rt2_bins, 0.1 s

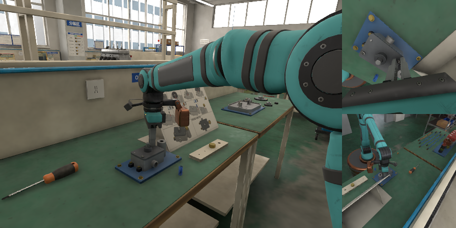R 731 -340 72, 1 0 -100, 74 -68 0, 10. Camera 289 212 390, 53 -80 -28, -83 -56 4

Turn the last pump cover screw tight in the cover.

0 128 128 128 128 128 98 255
